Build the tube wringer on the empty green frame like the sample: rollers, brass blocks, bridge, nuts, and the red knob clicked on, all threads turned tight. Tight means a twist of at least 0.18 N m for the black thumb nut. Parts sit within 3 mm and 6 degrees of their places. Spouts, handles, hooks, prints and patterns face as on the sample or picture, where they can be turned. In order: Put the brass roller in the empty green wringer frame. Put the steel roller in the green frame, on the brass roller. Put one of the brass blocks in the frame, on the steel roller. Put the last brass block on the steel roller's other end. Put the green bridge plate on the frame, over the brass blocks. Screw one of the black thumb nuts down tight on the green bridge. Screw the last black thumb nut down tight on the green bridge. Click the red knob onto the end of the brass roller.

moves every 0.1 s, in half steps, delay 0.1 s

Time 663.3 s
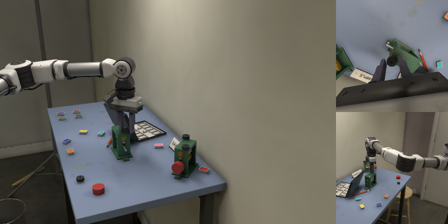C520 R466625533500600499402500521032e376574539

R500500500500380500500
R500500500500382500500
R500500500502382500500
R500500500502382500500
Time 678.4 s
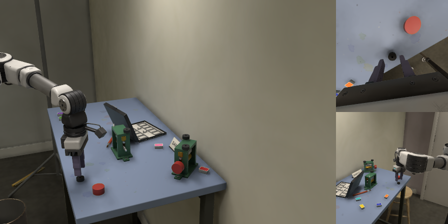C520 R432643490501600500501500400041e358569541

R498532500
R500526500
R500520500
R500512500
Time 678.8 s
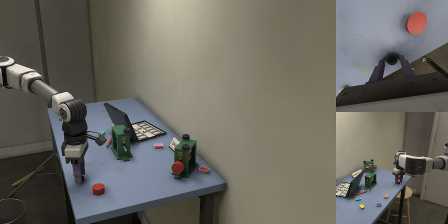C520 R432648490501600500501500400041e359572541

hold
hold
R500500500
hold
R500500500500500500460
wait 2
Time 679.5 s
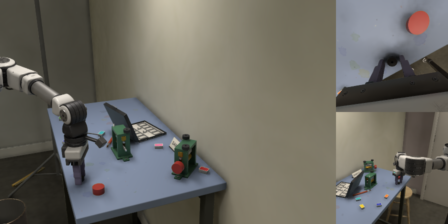C520 R432649490501600500501500400039e359572541

hold
hold
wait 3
R500480500500494500500
R502456500500486500500
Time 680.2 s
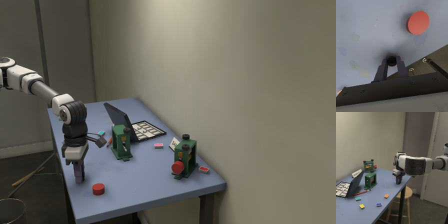C520 R432649490501600500501500400024e359571541

R501438504500476500500
R503430509500470500500
R505426517498464500500
R508426524500462502500e485468493
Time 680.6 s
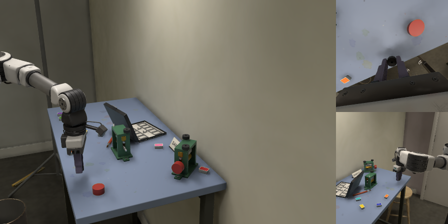C520 R433634492501600500522499402024e356564540

R515432535500460502500
R517440543500460500500
R521448554500460500500
R522458560500462500500
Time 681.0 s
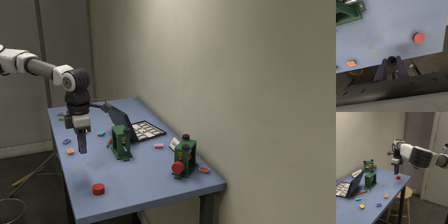C520 R436623499501600499545499411024e353558538

R527470567500462500500
R527480571500462500500
R528488574500460500500
R528494574502460500500
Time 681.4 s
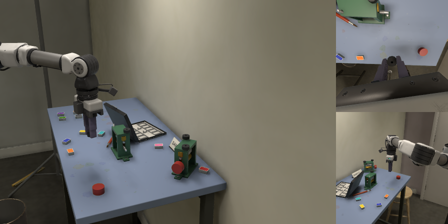C520 R442617514500600499570499428024e354556537

R528498574502460500500
R528500574502462500500
R528500574500462500500
R528500574500462500500
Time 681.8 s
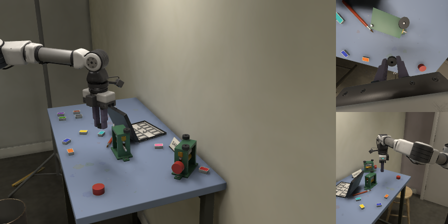C520 R447617527500600499585500447024e357556537

R525500567500464498500
R522500560502468498500
R520500550502474500500
R516500541500478500500
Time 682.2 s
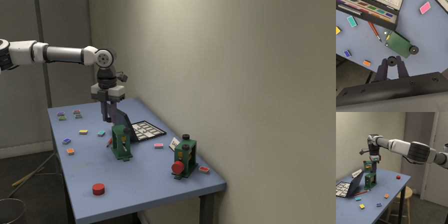C520 R452617540501600499595499469024e361556537

R511500530500484500500
R507500521500482500500
R504500511502456500500
R501500504502424500500
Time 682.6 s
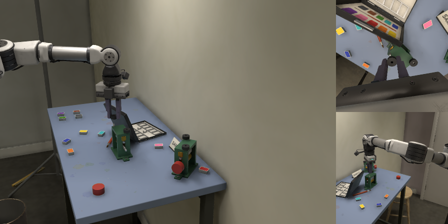C520 R454617546500600499598500483024e364556537

R502500500500404500500
R500500500500400500500e500498500
R500500500500398500500e499510504
R500500500500398500500
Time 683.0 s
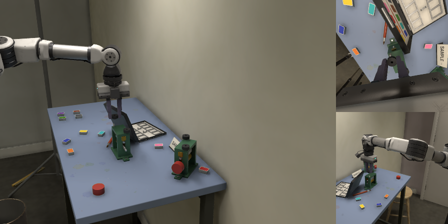C520 R454617546500600500589500546024e364555537

R500500500500398500500
R500498500500406500500
R500500498500438500500
R500500500
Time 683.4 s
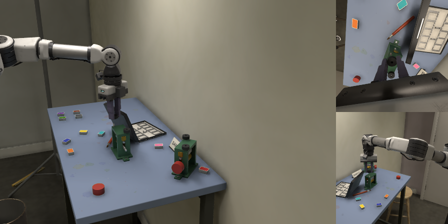C520 R454617546501600499542500591024e364552535

hold
R500500500500500500500
hold
R500500500
R498504500500496500500
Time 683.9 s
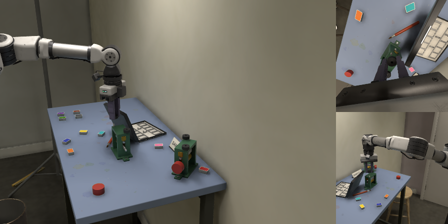C520 R454617546500600499537500593024e364552535

R496510501500488500500
R494518501500480500500
R493524503500474500500
R494526501500478500500
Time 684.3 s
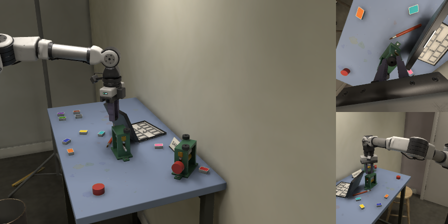C520 R453620547500600499525500597024e363552536

R498522502
R500516500
R500514500
R500510500
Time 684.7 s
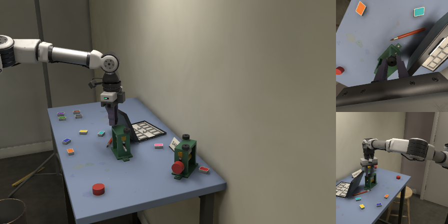C520 R453624547500600499521500598024e363553536

hold
R500502500
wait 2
R500502500500542500500
R500504500500586500500e496526510
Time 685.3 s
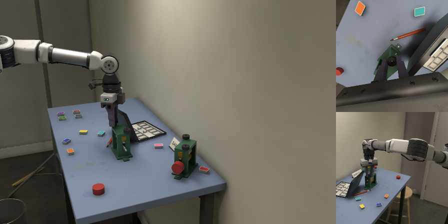C520 R453624547500600499522501598024e363554536

R500504500500610500500
R500504500500614500500
R500504500500614500500
R500504500498614500500
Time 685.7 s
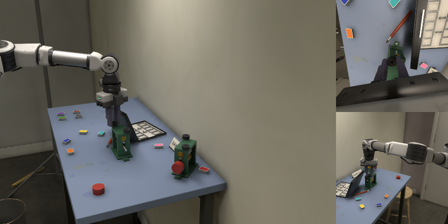C520 R453624547500600500582500557024e363559538

R500504500498614500500
R500504500500614500500
R500504500500614500500
R500504500498614500500
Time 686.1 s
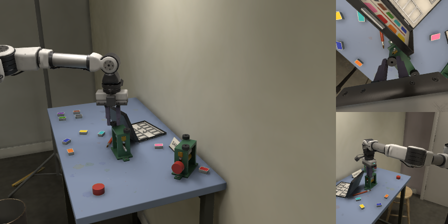C520 R453624547500600500599500484024e362563539

R500504500498614500500
R500504500498614500500
R500504500498614500500
R500504500498614500500
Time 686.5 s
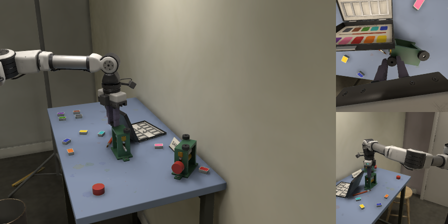C520 R453624547501600500559500419024e362566540

R500504500498614502500e501526504
R500504500498614502500
R500504500498614502500
R500504500498614502500
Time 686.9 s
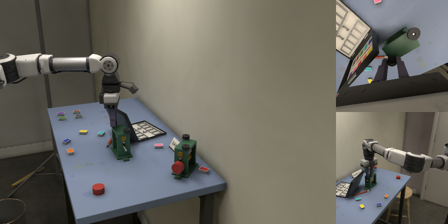C520 R452624547501600500485500401024e362570540

R500504500498614502500
R500504500500614502500
R500504500500614502500
R500504500498616502500
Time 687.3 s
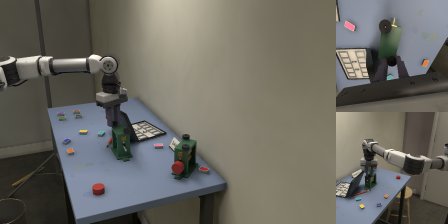C520 R453624547501600500420501440024e362572541

R500504500500616502500
R500504500500614502500
R500504498500614502500
R500504498500614502500
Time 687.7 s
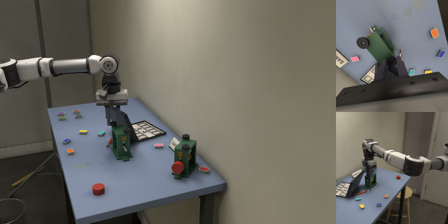C520 R453624547501600500401501513024e362574541

R500504500500614502500
R500504500500614502500
R500504500500614502500
R500504500500608500500
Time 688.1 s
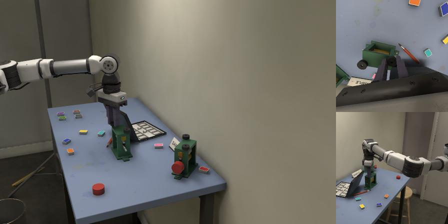C520 R453624547501600500439501579024e362575541

R500504500500572500500
hold
R500504500500506502500
hold
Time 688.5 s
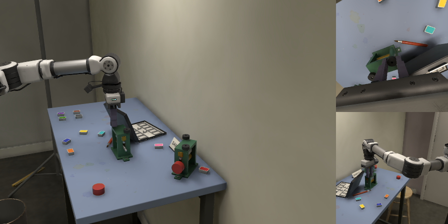C520 R453624547501600500475501597024e363576541

hold
R500504500500500500510
R500504500500500500508
hold
hold
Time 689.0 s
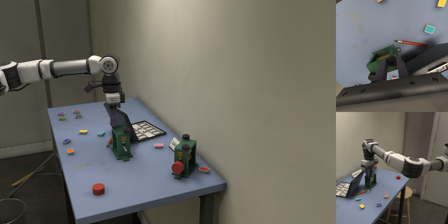C520 R453624547501600500476501597034e362576541

R500498500500476500500
R500498500500432500500e502502500
R500500500500396500500
R500500500500382500500
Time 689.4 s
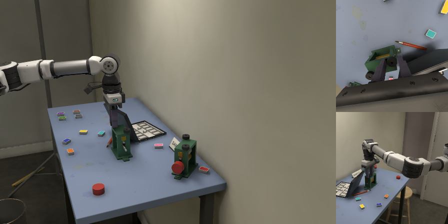C520 R453624547500600499449501586032e362576541

R500500500500382502500
R500498500500382502500
R500500500500380500500
R500500500502380500500
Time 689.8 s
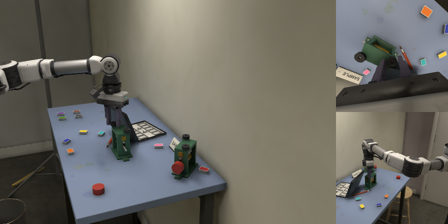C520 R453624547500600499402500521032e363574541

R500500500502380500500
R500500500500382500500
R500500500500382500500
R500500500500382500500
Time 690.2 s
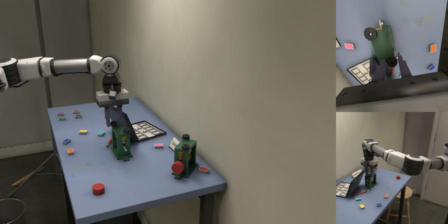C520 R453624547500600499418500443032e362572541

R500500500502380500500
R500500500502380500500
R500498500500380500500
R500500500500382500500
